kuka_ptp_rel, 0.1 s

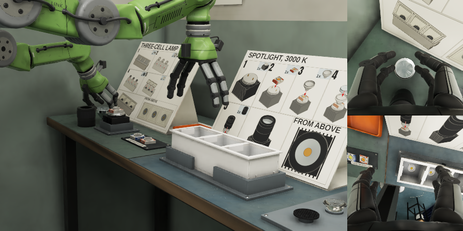R joints -4 -19 85 44 130 137 -147, 502 -158 161, 4 3 -100, 17 -98 -3, 126, tips 18 -74 147, 18 74 147, -18 74 147, -18 -74 147. L joints 21 -29 62 60 14 -66 112, 545 387 52, 54 26 -80, 41 -91 -2, 40, tips 19 28 147, 18 -28 146, -18 -30 147, -18 29 147. Torso joints 752. Camera -249 -1058 346, 59 78 -20, 80 -60 1

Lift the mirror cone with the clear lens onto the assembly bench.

L: PTP_REL {A1 -0.04, A2 -0.35, A3 -0.49, A4 0.49, A5 -0.54, A6 1.48, A7 -0.32}
L: GRIP(40.1)
L: SET_middle({middle_x 0.0, middle_y 0.9, middle_z 0.0})
